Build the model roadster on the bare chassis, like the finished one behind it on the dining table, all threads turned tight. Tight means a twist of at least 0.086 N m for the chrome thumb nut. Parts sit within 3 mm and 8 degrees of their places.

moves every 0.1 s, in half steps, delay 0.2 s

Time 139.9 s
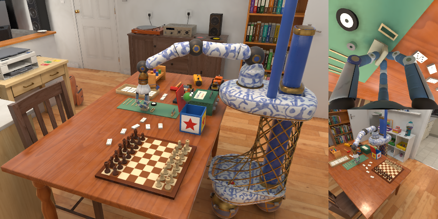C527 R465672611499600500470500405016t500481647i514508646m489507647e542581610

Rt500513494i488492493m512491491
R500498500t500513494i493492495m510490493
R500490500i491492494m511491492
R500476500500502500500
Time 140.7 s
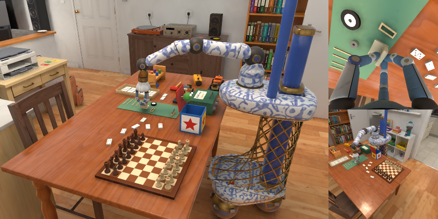C527 R465665611499600500467500406007t500483646i507506644m494506644e543575610

R528404520499540499500
R552418541499544499500
R576450559500548500500
R592482568499554499500
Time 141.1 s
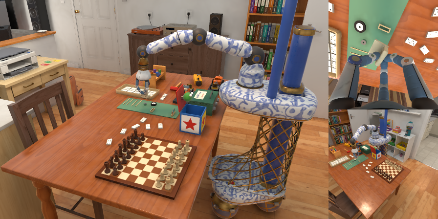C527 R469645614499600501444500417007t500483646i507506644m494506644e549557611

R596496572500556497500
R598498573500558497500
R596500572500560497500
R597500575500562497500e544454507
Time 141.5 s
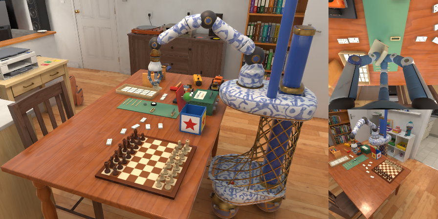C527 R486641627499600501418500442007t500483646i507506644m494506644e559542615

R595500574500564497500
R596498572501564499500
R595498571501564499500
R593500569499566499500
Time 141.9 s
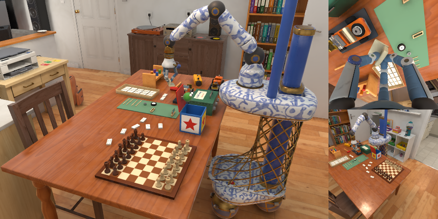C527 R510641645500600501400500493007t500483646i507506644m494506644e572529618

R592500571499564499500
R592500571501564499500
R592500571501564499500
R593498569500564497500
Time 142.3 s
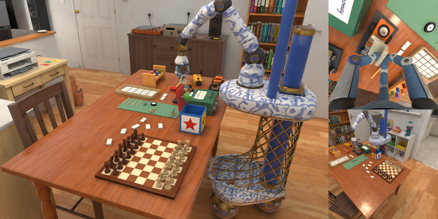C527 R531641660500600500409500542007t500483646i507506644m494506644e579524622

R594498572500564497500
R596500572500564500500
R596500572500562500500
R596500572501560499500
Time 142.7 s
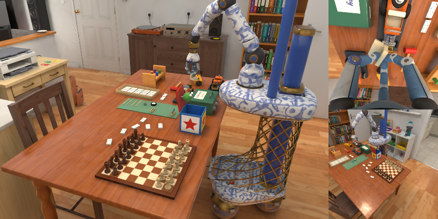C527 R552640676501600500440501580007t500483646i507506644m494506644e585522628

R595500571500558497500
R595500571500556497500
R596500572501552499500
R595500571500550500500
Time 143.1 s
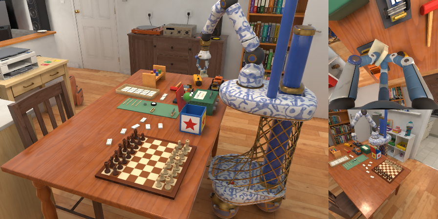C527 R573641692501600499483501599007t500483646i507506644m494506644e588523636

R593504569500546500500
R588510567501542499500
R564530549501534499500e497532548
R537546528503524500500e490534542
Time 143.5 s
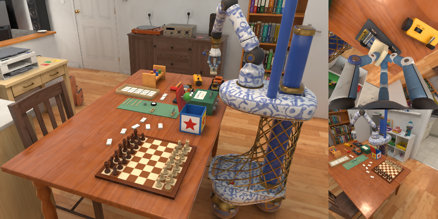C527 R594641707501600498520502598007t500483646i507506644m494506644e592527647

R515544510503512500500e492524527
R503532503501504499500
R500518500
R499508499
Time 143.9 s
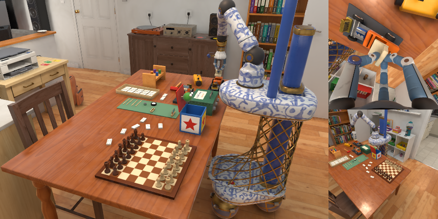C527 R602650713501600499535501594007t500483646i507506644m494506644e590533654

R499502499
hold
R500500500
hold
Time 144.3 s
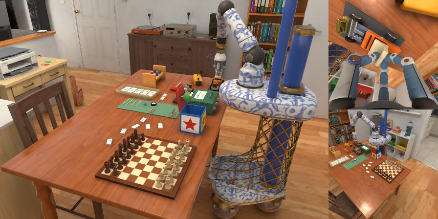C527 R602652713501600499535501594007t500483646i507506644m494506644e589534655

R500500500499502501500
R500504500492502503500
R500508500486502504500
R500510500490502502500m510490493
R500510500496500502500
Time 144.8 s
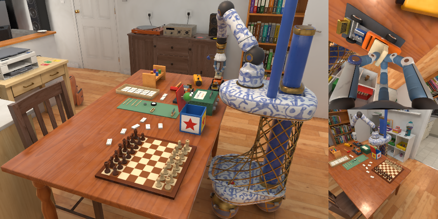C527 R602653713499600493536506593007t500483646i507506644m494506644e590536657

R500510500
R501510501m510491492
R501510499
R501510499
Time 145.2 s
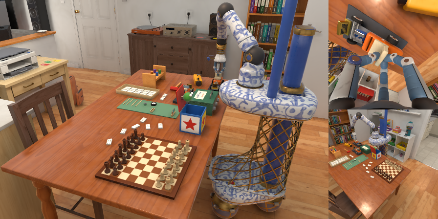C527 R602655713498600491536509593007t500483646i507506644m494506645e590537659

R500512500
R499512501
R500510500
R499510499
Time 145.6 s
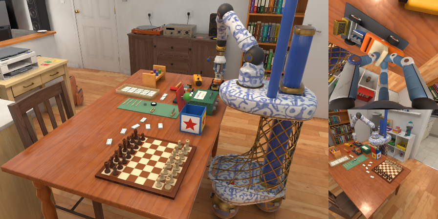C527 R602658713499600492536508593007t500483646i507506644m494506644e590539661

R499510499
R500510500
R500510500
R500510500
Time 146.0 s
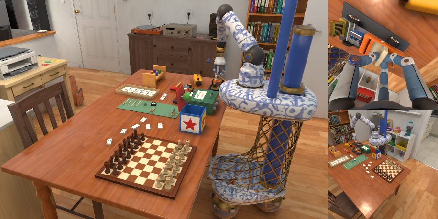C527 R602660713498600492536508593007t500483646i507506644m494506644e590540662

R500510500
R500500500
hold
hold
hold
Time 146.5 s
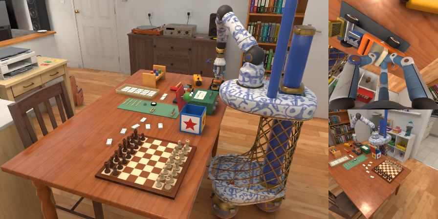C527 R602661713498600492536508593007t500483646i506506643m494506644e590541662

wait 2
Rt500511495i492493495m508492494
Rt500505498i496497498m504496498
Rt500499500i501500500m499500500
Ri501500500m499500500
Rt500499500i502501500m499501500
Rt500498500i502501500m498501500
Rt500496500i504502500m497502500
Rt500494500i509504502m489505501
Rt500497500i509503502m486505501
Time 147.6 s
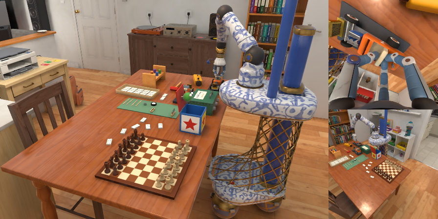C527 R602661713498600492536508593012t500480646i509508644m492508645e590541662

Rt500500501i508502502m485505502
R500500500t500501500i507502502m488503502
R500494500t500501500i507502502
R500486500i506503503
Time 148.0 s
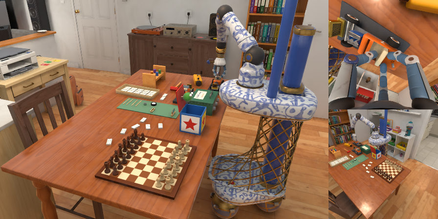C527 R602661713498600492536508593029t500477647i517510645m478512645e590540662

R497472495500502500500i502501501m502500501
R491460486500506500500i499500500m505498500
R471466464500512500500m506498500
R448482435501518499500
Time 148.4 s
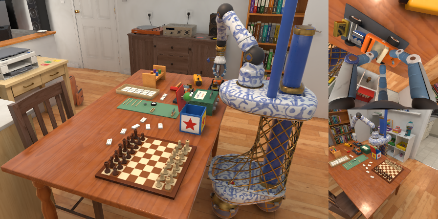C527 R601655711498600492538508592034t500477647i522512647m476513647e590537658

R435492416501524499500
R431496409500528500500
R429498408500530500500
R428500407500532500500
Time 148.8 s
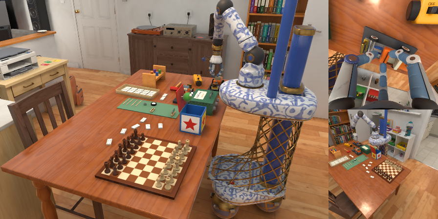C527 R587653694498600493554507584031t500477647i521512647m480511647e585529644

R428500407501536499500
R428500407501538499500
R428500407500538500500
R429500408501538501500
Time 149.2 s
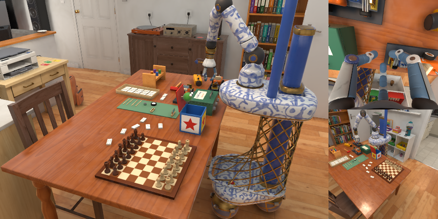C527 R571653674497600496574505567031t500477647i521512647m480511647e579525628

R426500408501540501500
R426498408500542500500
R428500407500542497500
R428500407501540499500
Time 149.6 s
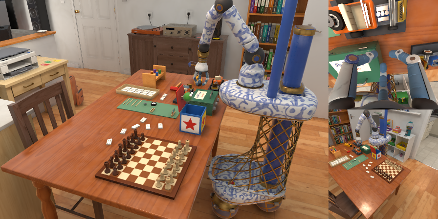C527 R555653653497600498591504541031t500477647i521512647m480511647e575524610

R426500408500540500500
R426500408500540500500
R426500408500540500500
R428498407500538500500e494532417
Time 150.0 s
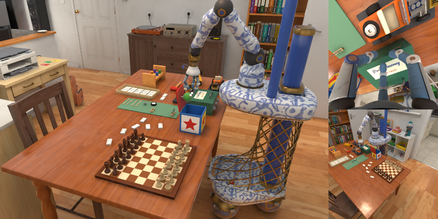C527 R538653632498600500599502512031t500477647i521512647m480511647e572528591

R426498408499536501500e494538422
R425500407499534501500
R428510409499532499500
R433522416499528499500
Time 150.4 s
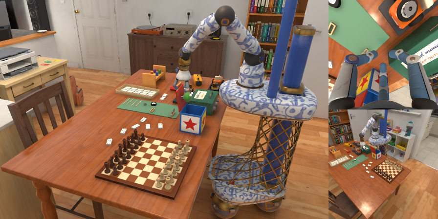C527 R522653611499600500599501484031t500477647i521512647m480511647e571537573

R453540442499524501500
R479558473499518501500
R493556493499510501500
R497540500
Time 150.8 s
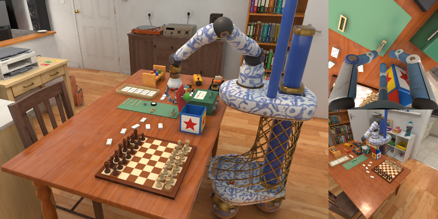C527 R512661598501600500594499466031t500477647i521512647m480511647e566548565

R501522501
R501510501
R501504501
R500502500500502500500
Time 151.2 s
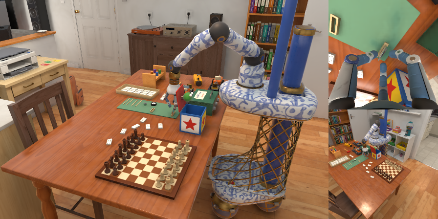C527 R511668598500600500594500465031t500477647i521512647m480511647e564551565

R500500500
R500498500500500500500
hold
hold
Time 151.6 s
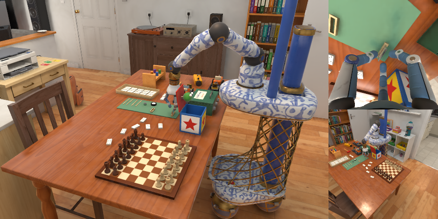C527 R511668598500600500593500464031t500477647i521512647m480511647e563552565

R500506500t500501500i498499500m501499500
R501512499500498500500t500504499i494496498m506497498
R501518499t500502500i498499500m502499500
R501520499t500503499i495497498m505497498
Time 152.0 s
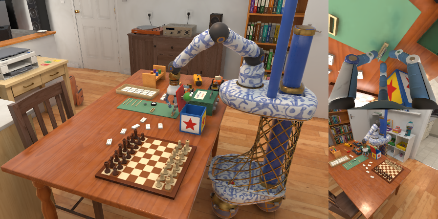C527 R511669598500600500594500465029t500478647i520511647m481511647e563552565

R500518500t500499501i501501501m499501501
R500512500
R500506500
Ri501501500
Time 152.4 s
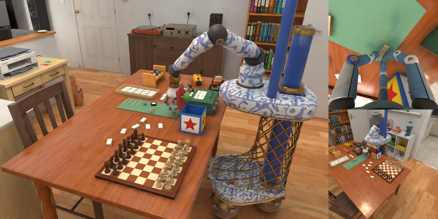C527 R511673598500600500594500465024t500479647i517510647m483510646e561555565

Rm499500500
hold
Rt500504500i497498500m503498500
Rt500506500i496497500m505497500
Rt500506500i496497500
Rt500506500i495497500m505497500
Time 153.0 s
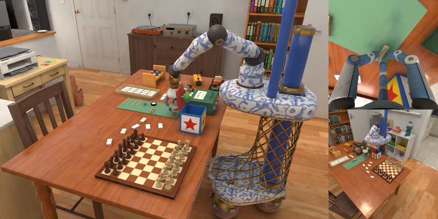C527 R511673598500600500594500465020t500482647i516509647m484509647e561555565

Rt500506500i495497500m505497500
Rt500506500i495497500m505497500
Rt500506500i495497500m505497500
Rt500501499i495497499
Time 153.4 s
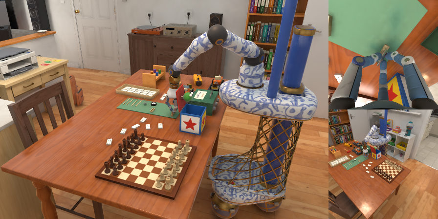C527 R511673598500600500594500465008t500489648i511506647m490506647e561555565

Ri494496499m501499499
Rt500507497i496497497m505496497
Rt500513494i492494494m511493493
Rt500517492i487491490m516490489
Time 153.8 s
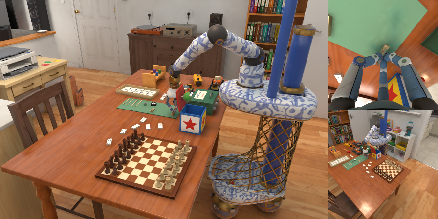C527 R511673598500600500594500465003t500489647i507505647m492505647e561555565

R500498500t500516492i485489490m516488489
R500490500i486489490
R500480500m514488490
R503466500500498500500
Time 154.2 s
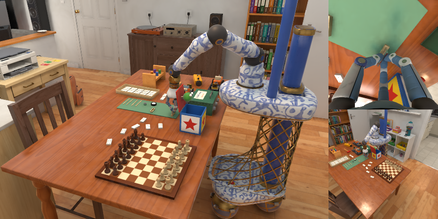C527 R511672598500600500594500465000t500492647i506505646m494505646e562554565

R503450500500494500500
R501428501500488500500
R506414511500482500500
R529424536501476499500
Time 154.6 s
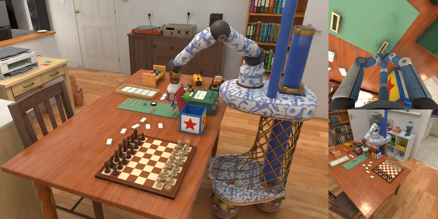C527 R512661598499600500595500470000t500492647i506505646m494505646e567547565

R551444564501472499500
R564470581500468497500i487488490m513487490e520452547
R572490588500464497500e512460553
R573498589501464499500e508464560
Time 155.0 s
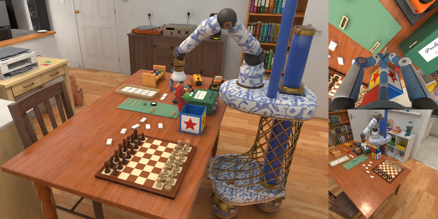C527 R522649610500600500600500491000t500492647i506505646m494505646e573534573

R575500590501462499500e508466566
R575500590501460499500e507472570
R573500589501460499500e509476572
R573500589500458497500e510480573
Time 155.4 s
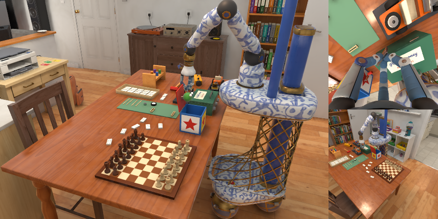C527 R538648630499600500598501520000t500491647i506505646m494505646e575526589

R575500590500458497500e510484573
R574500592501458499500i488488491e513488573
R572500591501458499500e514490571
R573500589501458499500e516496570
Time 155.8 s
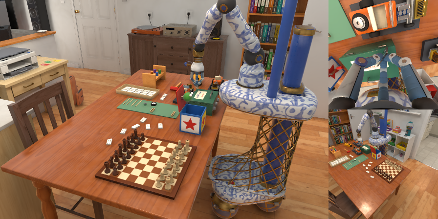C527 R553648648500600499589501546000t500491647i506505646m494505646e577523601

R573498589500460500500i485490489m516490489
R573498589501462499500
R572500591501462499500
R572500591500464497500
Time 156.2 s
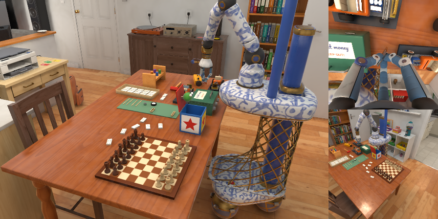C527 R571648670499600499568501573000t500492647i506505646m494505646e583521622

R572500591500466497500
R572500588501470499500
R569502582500472500500
R558506570500478500500
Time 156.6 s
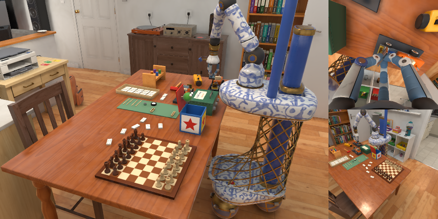C527 R587648690500600499547501588000t500492647i506505646m494505646e587524638

R544512555503484500500
R523520531503492500500
R508524509
R500518500
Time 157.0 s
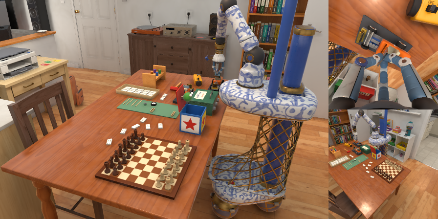C527 R597651702500600499535501594000t500492647i506505646m494505646e591528648

R500508500
Rm515488489
hold
hold
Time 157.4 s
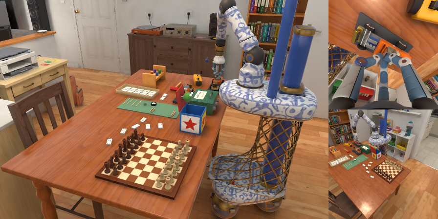C527 R597654703500600499535500594000t500492647i506505646m494505646e590530650

R500502497496500502500
R501504496489500504500
R500506497489500504500
R499510499
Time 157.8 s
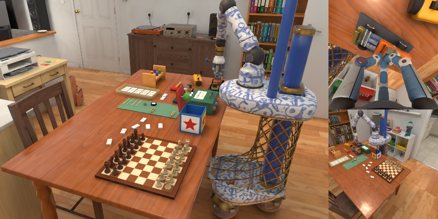C527 R597654702499600497535503594000t500492647i506505646m494505646e591530650

R499512499499500501500
R501510499
R501510501
R500510500
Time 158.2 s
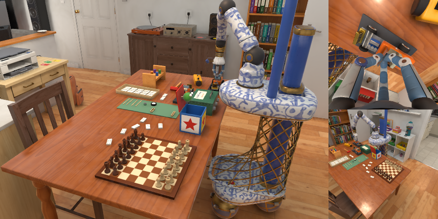C527 R597657702498600493535507593000t500492647i506505646m494505646e591532654

R500510500
R501510499
R500512500
R500512500
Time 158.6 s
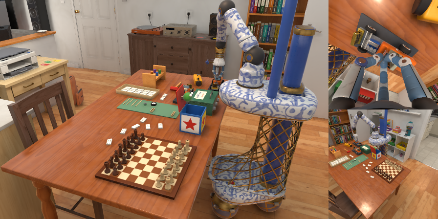C527 R597659702498600493535507593000t500492647i506505646m494505646e591533655

R500498500
hold
hold
hold
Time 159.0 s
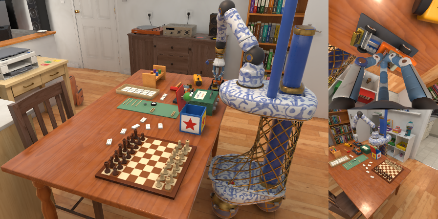C527 R597659702498600493535507593000t500492647i506505646m494505646e591533655

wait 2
Rt500508496i492495495m508494495
Rt500499500i499500500m501500500
Ri501500500m499500500
Rt500499500i501500500m499500500
Rt500499499i502501499m498501499
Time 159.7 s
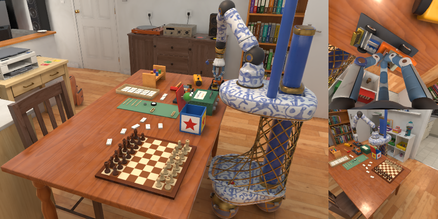C527 R597659702498600493535507593003t500489648i507506647m493506647e591533655

Rt500498499i502501499m498501499
Rt500492499i508503500m492503500
Rt500491499i509504500m492503500
Rt500494500i506502501
Rt500499500
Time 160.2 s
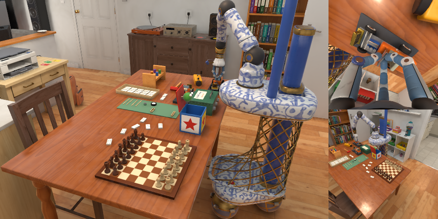C527 R597659702498600493535507593013t500484647i512508646m489508646e591533655

R500498500
R500492500
R500482500
R499472499
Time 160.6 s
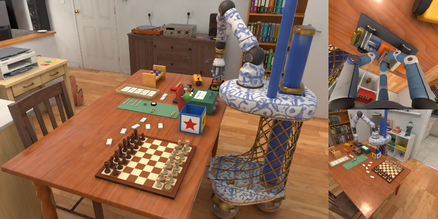C527 R597659702498600493535507593021t500481647i516510647m484510646e591533655

R499466499
R500464500
R500472500
R500486500
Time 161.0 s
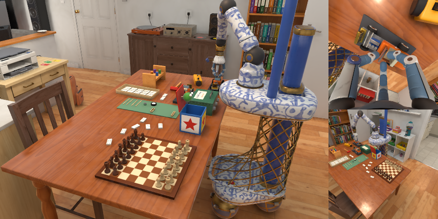C527 R597652702498600493535507593021t500481647i516510647m484510646e592529651

hold
hold
hold
R494494498t500494500i505503500m494503500
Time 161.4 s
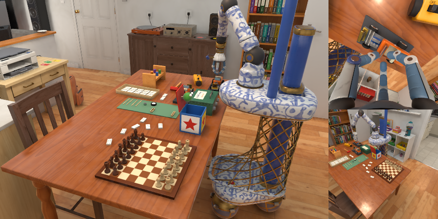C527 R597650702498600493535507593021t500481647i516510647m484510646e592528650

R484488491t500489500i510506500m490505500
R463490478t500487500i512506500m488506500
R444494467500498500500
R422498455
R409500446501498499500
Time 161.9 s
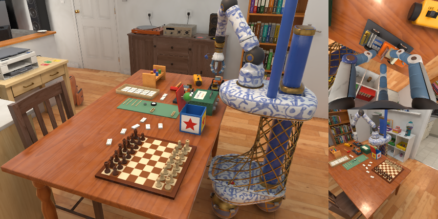C527 R591648698498600493535507593044t500469647i526515647m474515646e590526645

R402500442503496500500
R399498440501496501500
R399498440500496500500
R399500440501496501500
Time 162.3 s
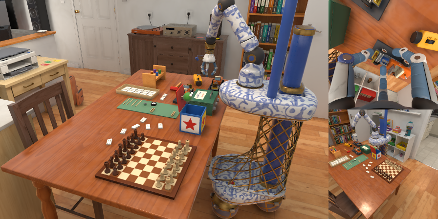C527 R571648686499600495533505594050t500467647i529516647m471516646e583525634

R397500441501496501500
R400500441501496501500
R400500441501496501500
R397500441501496501500
